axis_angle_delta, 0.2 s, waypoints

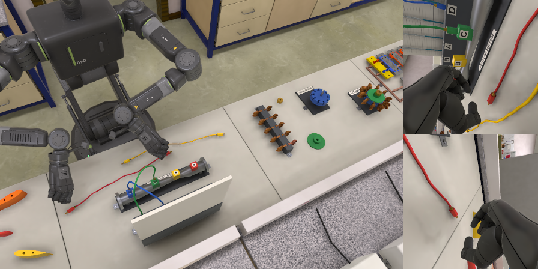R 499 -333 59, 8 -63 -78, 100 8 4, 10, tips 17 29 106, 18 65 108, 6 43 74, -10 40 66, -21 39 60. L 520 91 58, 12 62 -78, -99 15 -4, 9, tips 18 -29 106, 18 -64 108, 6 -43 74, -10 -40 66, -21 -39 60. Base. Camera 1033 -148 1120, -40 33 -86, 54 84 7

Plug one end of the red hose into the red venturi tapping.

right position: 0.2 -0.5 -0.3; rotation: 0.76 0.62 -0.20 0.2; gripper: 1.0; thumb: 0.0 0.0 0.0; index: 0.0 0.0 0.0; middle: 0.0 0.1 0.0; ring: 0.0 0.0 0.0; little: 0.0 0.0 0.0
left position: 0.2 -0.5 -0.2; rotation: 0.87 0.50 -0.05 0.4; gripper: 0.9; thumb: 0.0 0.0 0.0; index: 0.0 0.0 0.0; middle: 0.0 -0.1 0.0; ring: -0.1 0.0 0.0; little: 0.0 0.0 0.0
base: 1.0 -2.7 3.9
